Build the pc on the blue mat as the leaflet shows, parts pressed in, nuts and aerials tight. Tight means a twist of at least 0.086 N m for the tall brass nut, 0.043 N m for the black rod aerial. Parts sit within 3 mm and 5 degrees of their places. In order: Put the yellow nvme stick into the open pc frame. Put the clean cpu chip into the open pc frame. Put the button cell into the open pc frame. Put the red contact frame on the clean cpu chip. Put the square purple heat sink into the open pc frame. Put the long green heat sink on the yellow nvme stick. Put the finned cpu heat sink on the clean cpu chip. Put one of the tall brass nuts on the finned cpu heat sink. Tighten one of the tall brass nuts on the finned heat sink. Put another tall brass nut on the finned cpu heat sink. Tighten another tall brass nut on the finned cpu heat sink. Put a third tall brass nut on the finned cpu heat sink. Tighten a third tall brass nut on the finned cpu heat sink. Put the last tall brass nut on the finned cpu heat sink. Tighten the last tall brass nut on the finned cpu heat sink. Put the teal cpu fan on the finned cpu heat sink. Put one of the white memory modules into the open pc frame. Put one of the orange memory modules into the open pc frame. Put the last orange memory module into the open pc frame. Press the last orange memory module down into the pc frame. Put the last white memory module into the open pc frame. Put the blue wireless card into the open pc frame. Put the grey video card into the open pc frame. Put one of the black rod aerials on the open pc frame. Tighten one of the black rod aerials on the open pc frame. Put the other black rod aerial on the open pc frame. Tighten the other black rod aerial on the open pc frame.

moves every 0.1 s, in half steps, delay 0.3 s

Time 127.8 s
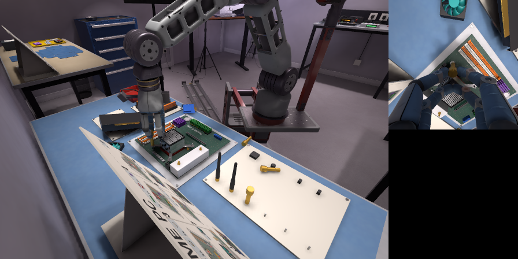C536 R468591370500600500507500600011t518486646i518513646m482505643r482493643e541497420

hold
R500500500
hold
Rt501510496i500486494m500493497r500507497
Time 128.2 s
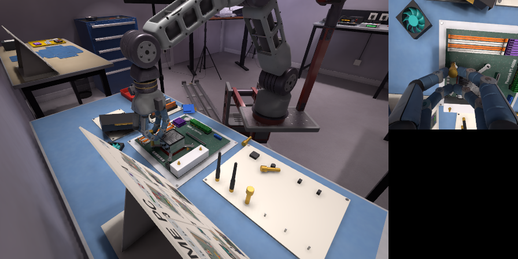C536 R467591368500600500569500573011t518486646i518513647m482505643r482493643e540498418

R500500500500494500500t500503499i500495498m500498499r500502499
R501500503500482500500t500499500i500501500m500501500r500499500
R505500507500446500500
R506500513500410500500t500499500m500501500r500499500
R505500515500392500500t500499500i500501500m500501500
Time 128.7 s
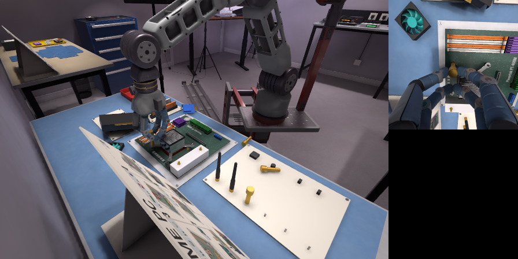C536 R467591368500600500568500573012t518486647i518514647m482505643r482493643e540498418

R502500517500388500500t500498500i500502500m500502500r500498500
R499500518499386502500
R496500516499386502500
R491498516500388500500i500501500m500506501r500496501
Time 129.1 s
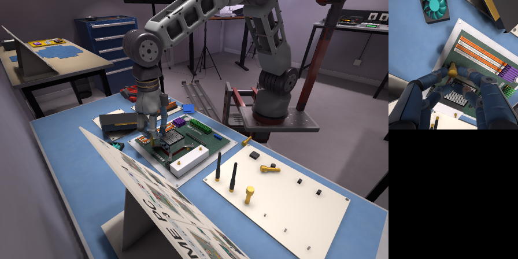C536 R468591370500600500518500598016t518484647i518515647m482507644r482491644e541497419

R489500515500388500500t500501500m500507502r500495502
R487500511500386500500m500507502r500494502
R484500507501386503500m500505502r500496502
R482500503501388503500r500497501
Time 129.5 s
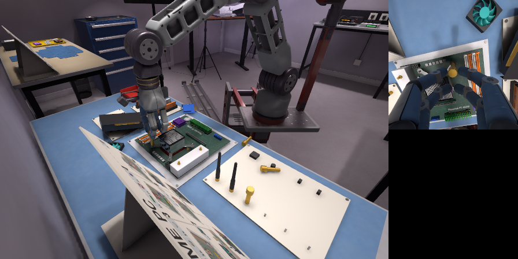C536 R467591373500600500439500580019t518482647i518517647m482509644r482489644e541496421

R483500502500388500500t500499500
R483502497500386500500
R483500493500386500500m500501500
R487500490502388501500
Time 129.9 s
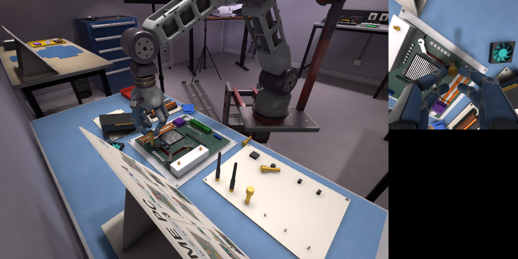C536 R464591375499600500400499508019t518483647i518517647m482516646r482484646e540497422

R488500489499388502500
R490500485499386502500
R494500483500386500500
R499500481502388501500
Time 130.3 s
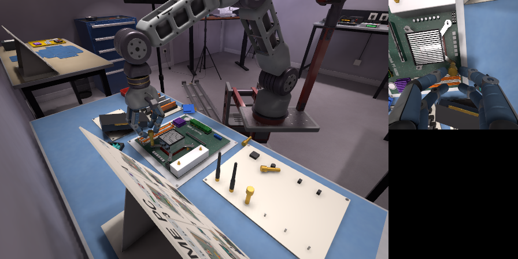C536 R461591374500600500427500432019t518482647i518518647m482517646r482483646e537500420

R501500482502388501500
R504500484499386502500
R509502484500386500500
R512500486500388500500
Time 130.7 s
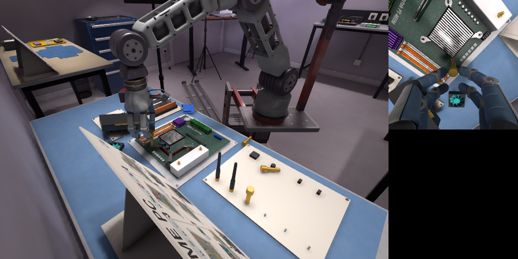C536 R459591371500600500502500400019t518482647i518518647m482518646r482483646e536502418

R513502489500388500500
R515500495499388502500
R516500496499388502500
R517498498500386500500
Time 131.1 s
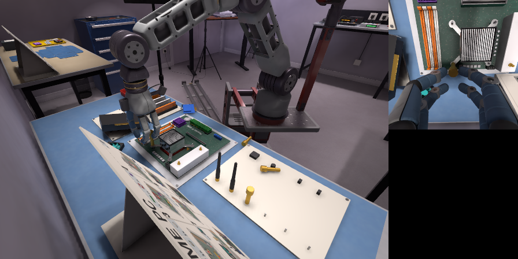C536 R461591367500600500575500434020t518482647i518518647m482518646r482483646e536502417

R517500503502394501500
R510500503501434503500
R503498502500476500500
R500500500
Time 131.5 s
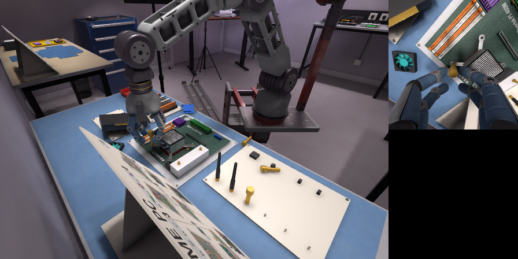C536 R464591366500600500599500512020t518482647i518518647m482518646r482483646e538500417

hold
Rt500502500i500497500m500499500r500501500
Rt500506500i500494500m500495500r500504500
R501500498499502502500
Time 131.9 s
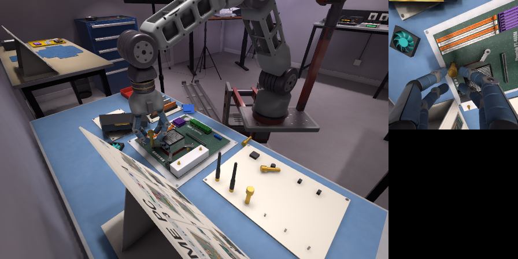C536 R465591367500600500591500540020t518482647i518518647m482518646r482483646e539500417

Rt500505500i500499499m500495500r500504500
R499500497500504500500t500503499i500494498m500497499r500502499
R498502499501506498500t500508496i500487494m500492496r500508496
R498502499500510500500t500512494i500480491m500486493r500514493
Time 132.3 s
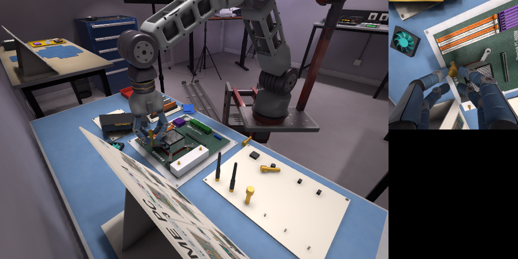C536 R465591367499600500592501539014t518485647i518515648m482514647r482486646e539499417

R498500499500518500500t500513494i500479491m500486494r500514494
R497498498498534499500m500491496
R490500497498564499500
R485500498500594500500
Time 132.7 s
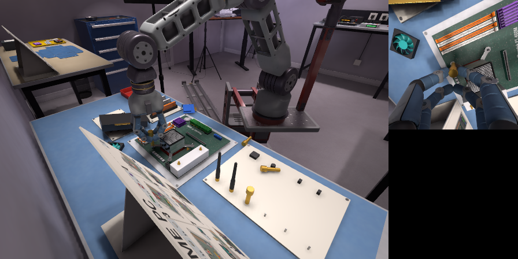C536 R465591366500600500594500534011t518487646i518514647m482506643r482494643e539500417

R483500502500608500500
R484500504500610500500
R484500507499610497500
R487500511499610497500
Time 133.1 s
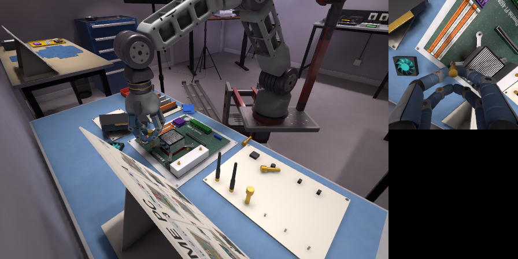C536 R463591366500600500598500481011t518487646i518514647m482505643r482494643e538501417

R490500513500610500500
R492500514500610500500
R496500516500612500500
R499500518500612500500
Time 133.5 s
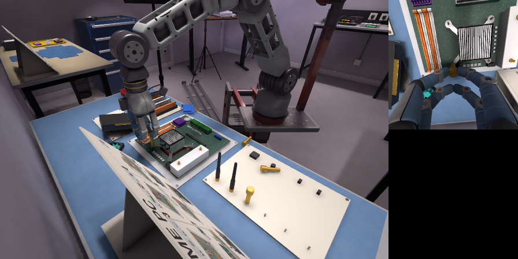C536 R460591368500600500554500416011t518486647i518514647m482505643r482494643e536502417

R502500517498610499500
R504500516498610499500
R508500514499612497500
R512498511501612498500
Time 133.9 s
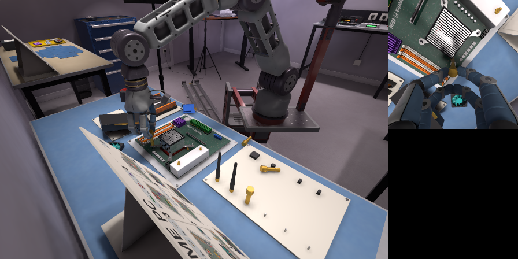C536 R460592372499600500475500403011t518486647i518514647m482505643r482494643e536501419

R513500510500610500500
R515500506500610500500
R516498504498610499500
R516498500499612497500
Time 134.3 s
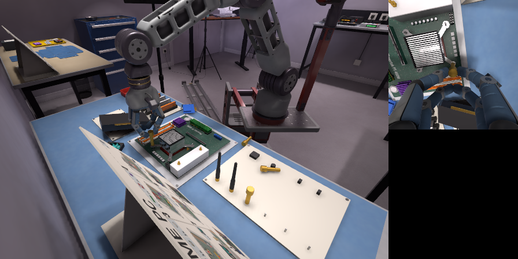C536 R462592374500600500412500452011t518486647i518514647m482505643r482494643e537499421

R516500496501612498500
R516500493500610500500
R513498489500610500500
R511498488498610499500
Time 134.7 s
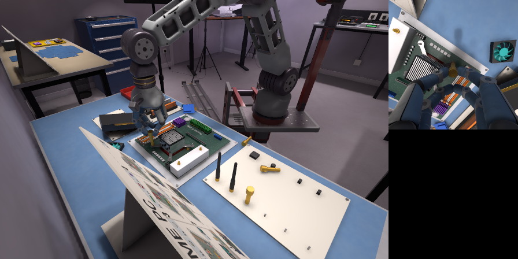C536 R465592375500600500405500531011t518486647i518513647m482505643r482494643e540497422

R508500486498612499500
R504500484500612500500
R501498482501610498500
R498498483499610497500
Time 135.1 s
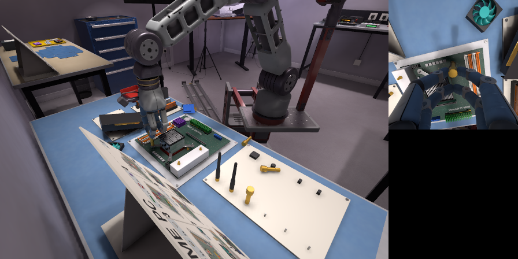C536 R468592373499600499458500591011t518486647i518513647m482505643r482494643e542496421

R496500484498610499500
R493500484500604500500
R494500490500566500500
R498500496500524500500
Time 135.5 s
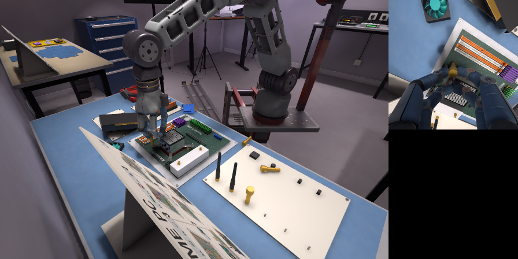C536 R468592369500600500537500593011t518486647i518514647m482505643r482494643e541497419

hold
hold
R500500500500494500500t500510496i500485494m500494497r500506497
R502500501500482500500t500503499i500495498m500498499r500502499
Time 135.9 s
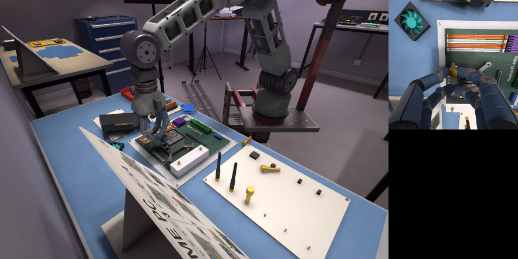C536 R467592367500600500570500571011t518487647i518514647m482505643r482494643e540499418

R505500507500444500500t500499500i500501500m500501500r500499500
R506500513499408502500
R507500516499390502500t500499500m500501500r500499500
R502500517500386500500t500499500i500500499r500499500
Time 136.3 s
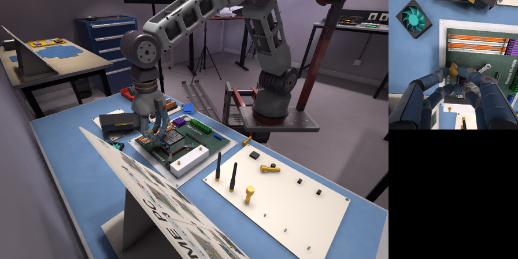C536 R467592368500600500562500578013t518486647i518515647m482506643r482493643e540499418

R499500518502386501500t500497500i500502500m500502500r500498500
R495500518501388503500i500502500m500502500r500498500
R491500516499388502500m500503500r500497500
R488500514500386500500t500500499i500501500m500506502r500495502
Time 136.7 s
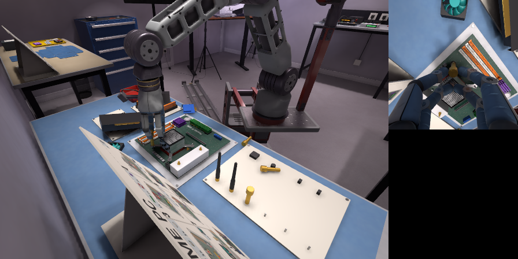C536 R468592371500600500487500599016t518484647i518516647m482508643r482492643e542497420

R487500511502386501500t500501500m500507503r500494503
R486500508502388501500r500495503
R484500504500388500500m500504501r500496501
R482500499500386500500
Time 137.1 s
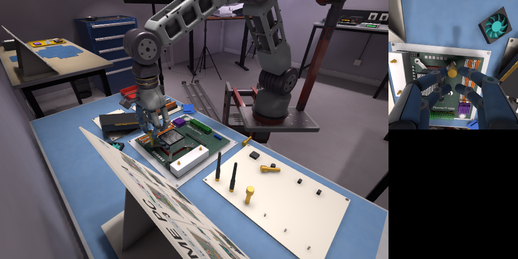C536 R466592374500600500418500557020t518482646i518518647m482512644r482488644e541497422

R483500497499386502500r500498500
R483500493499386502500
R484500491502388501500
R489502487502388501500
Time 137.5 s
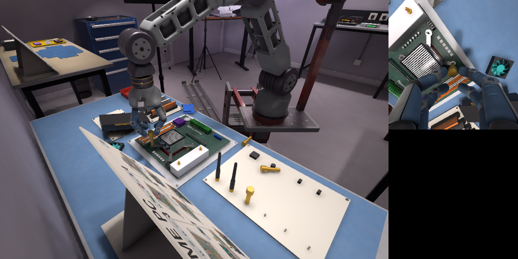C536 R463592375500600500403500477019t518483647i518518647m482517646r482483646e539498421

R492500486499386502500
R494500483499386502500
R498500483502388501500
R501500482502388501500
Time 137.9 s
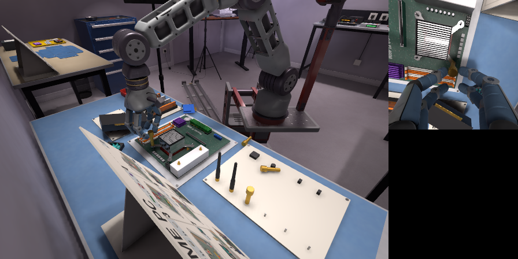C536 R460592373500600500452500413019t518483647i518518647m482517646r482482646e536500420

R504500484500386500500
R509500484500386500500
R512500486499388502500
R513500489499388502500
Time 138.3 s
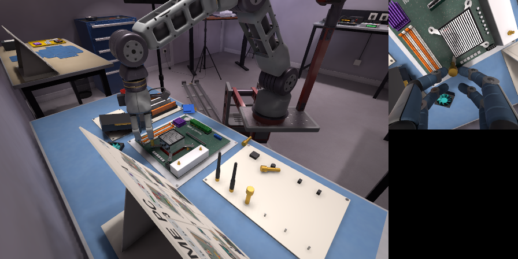C536 R459591369500600500532500405019t518483647i518518647m482517646r482482646e535502418

R516500493502386501500
R516500496502386501500
R517500498500388500500
R517500503500396500500
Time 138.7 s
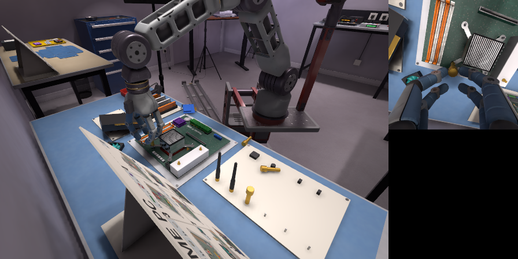C536 R462592366500600500592500461019t518483647i518518647m482517646r482482646e537502417

R510500503499432502500
hold
hold
hold
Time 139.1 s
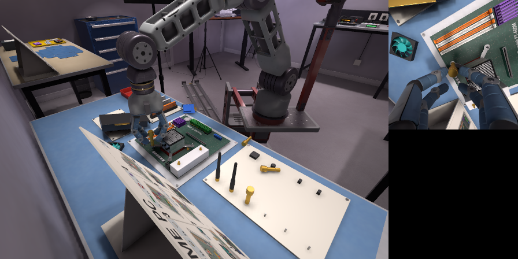C536 R465592366500600500593500536019t518483647i518518647m482517646r482482646e539500417

R500498500501502498500t500504500i500496500m500498501r500502501
Rt500506500i500494500m500496501r500504501
R498500499501502498500m500495500r500505500
R498500499500504500500t500502499i500497499m500498499r500502499
R500500500500506500500t500506497i500490496m500493497r500507497
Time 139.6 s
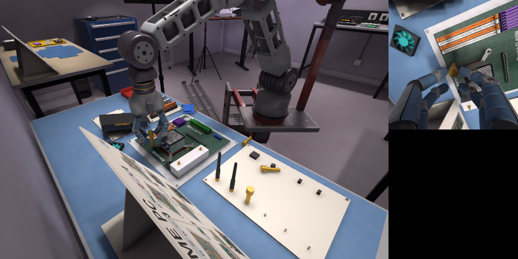C536 R465591366500600500592500540018t518484647i518517647m482517646r482483646e539500417

R500500500500510500500t500511495i500483492m500487494r500513494
R496500500500518500500t500514494i500480491m500484493r500516493
R494500499500532500500m500489495r500511495
R489498499500564500500i500480492m500490496r500510496
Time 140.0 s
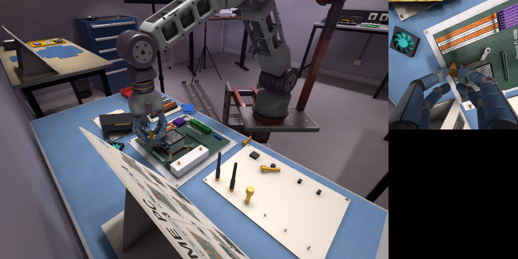C536 R465591366500600500593500538013t518486647i518515647m482512646r482487646e539500417

R487498499500594500500
R483500502500608500500t501513494i500480491
R484500504501610498500
R484500507501610498500
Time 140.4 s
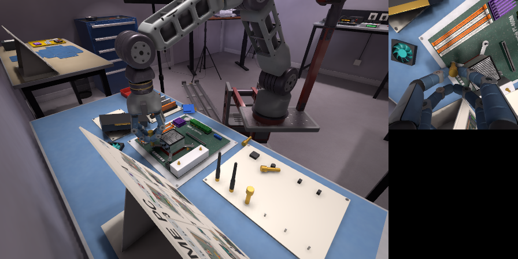C536 R464591366500600500599500511011t518487647i518515647m482506643r482494643e538501417

R487500511500610500500
R489498515500610500500
R493498517500612500500
R496500516501612498500
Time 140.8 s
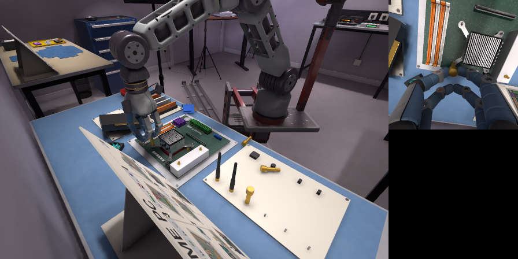C536 R461591367501600500577500436011t519487647i518514647m482506644r482494644e536502417

R498500515501610498500
R503498515500610500500
R504498516500610500500
R508498514500612500500
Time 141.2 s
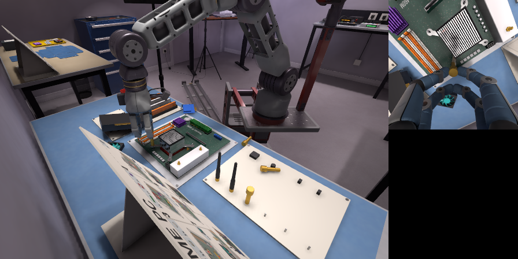C536 R459591370500600500506500400011t519487647i518514647m482506644r482494644e535502418

R512498511500612500500
R513498510500610500500
R515498506501610498500
R515498502501612498500
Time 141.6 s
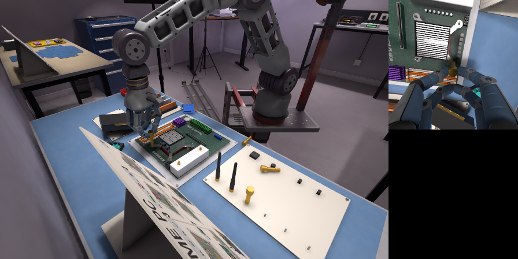C536 R460592374500600500431500427011t519486647i518514647m482506644r482494644e537500420

R516498500500612500500
R516498496500612500500
R514498492500612500500i501482492
R513498489500610500500
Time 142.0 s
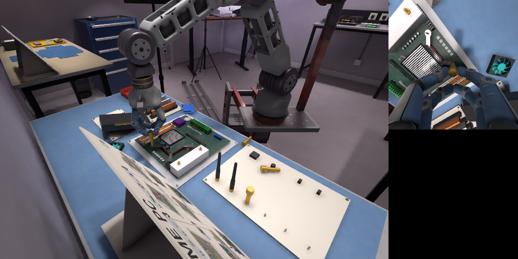C536 R464592375501600501400501501011t519486647i518514646m482506644r482494644e539498421

R510498487500610500500
R506498485500612500500
R503498483500612500500
R501498482500610500500
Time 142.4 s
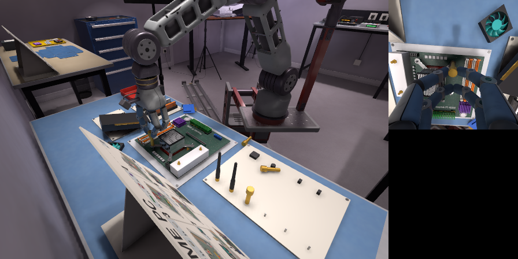C536 R467592374501600501432500573011t518486647i518514646m482506644r482494644e541497421

R498498483500610500500
R493500484500612500500
R490500485500604500500t500515494i501481492
R493498492502564501500i501481492
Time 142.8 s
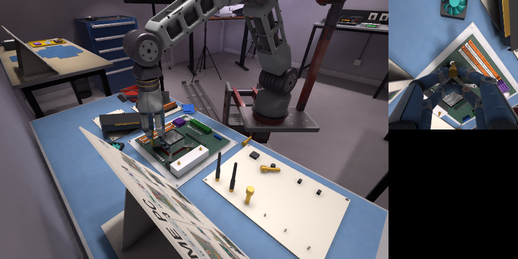C536 R468592370501600500507500600011t518486647i518514647m482506644r482494644e541497420

R497498498502524501500t500514494i501481491
R500500500500504500500i501480491
Ri501480491
R499498502500498500500t500510496i501485494m500493497r500507497
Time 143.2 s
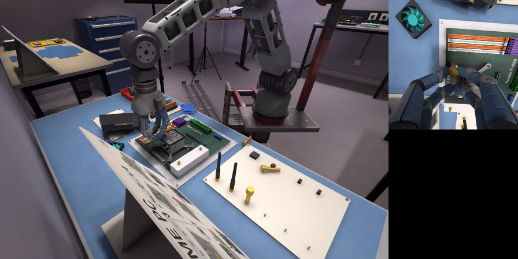C536 R467592367500600500569500573011t518487647i518514647m482506644r482494644e540499418

R499498502500494500500t500504499i500495498m500498499r500503499
R501500503500482500500t500499500i500501500m500501500r500499500
R505500507500446500500
R506500513500408500500r500499500
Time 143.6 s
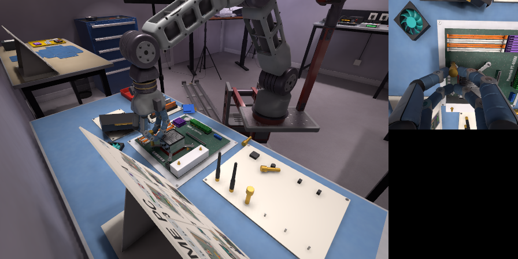C536 R467592367500600500570500571011t518487647i518514647m482506644r482494644e540499418

R507500516499390502500t500499500i500501500m500501500r500499500
R504500516499388502500t500497500i500503500m500503500r500497500
R499500518500388500500t500497499
R495500518500386500500m500504500r500496500
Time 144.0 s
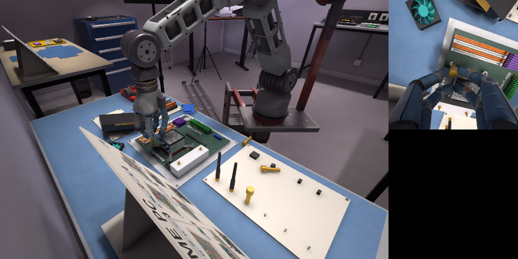C536 R468591369501600500538500592015t518485647i518516647m482507644r482492644e541498419

R491500516500386500500i500500499m500506502r500495502
R488500514500386500500m500506502r500494502
R485500510500388500500i500499500m500505502r500495502
R484500507499388502500t500501500m500503501
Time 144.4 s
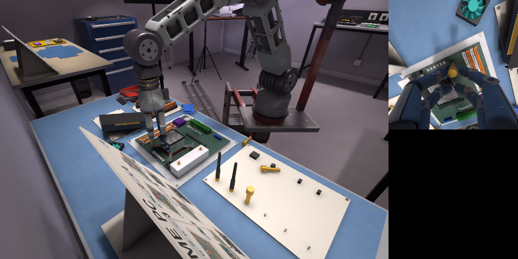C536 R468592373500600500457500590021t518482646i518519647m482510644r482489644e541497421

R484500504499386502500
R484500500500386500500
R483500497500388500500m500501500r500499500
R485502494500388500500
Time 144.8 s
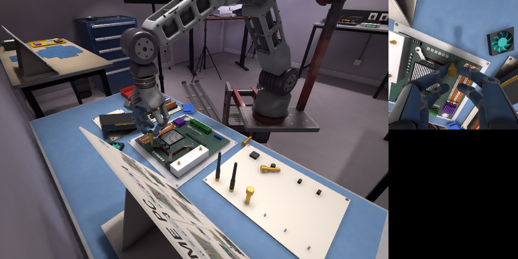C536 R465591375500600500404500529020t518482646i518518647m482516646r482484646e540497421

R485500489500386500500
R487500486500386500500
R490500485499386502500
R495500485499388502500
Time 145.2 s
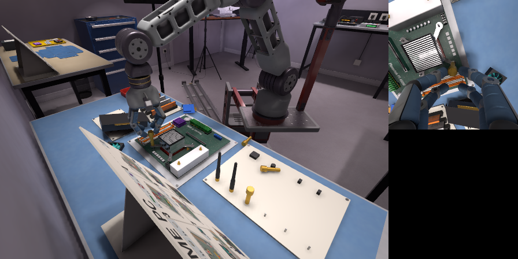C536 R461591375500600500414500449019t518482646i518518647m482517646r482483646e537499421

R498500483500388500500
R501500482500386500500
R505502482500386500500
R509500484499388502500
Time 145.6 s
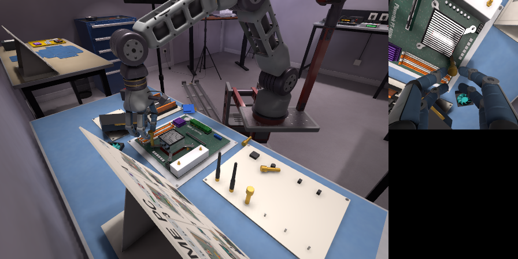C536 R459591371500600500481500402019t518482646i518518647m482517646r482483646e535501419

R512500486499388502500
R513498489500386500500
R516500493500386500500
R515500497500388500500
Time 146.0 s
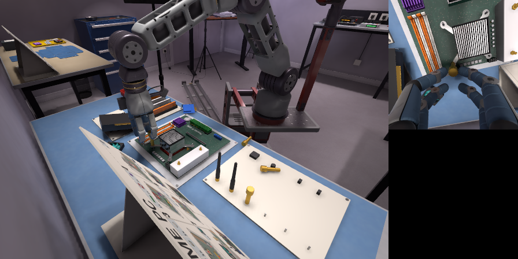C536 R460592368500600500560500420019t518482646i518518647m482517646r482483646e535502417

R516500500500388500500
R515500502500394500500
R512500502500432500500
hold
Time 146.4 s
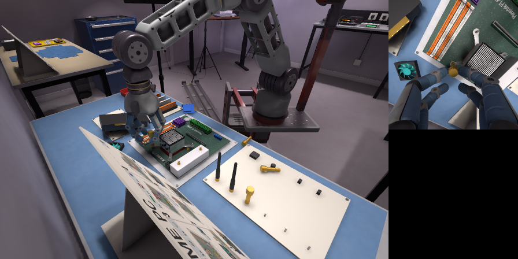C536 R463591366500600500600500491019t518482646i518518647m482517646r482483646e537501417

R500500500
hold
Rt500501500i500497499m500499500r500501500
R500500500499500502500t500504500i500494499m500496500r500504500
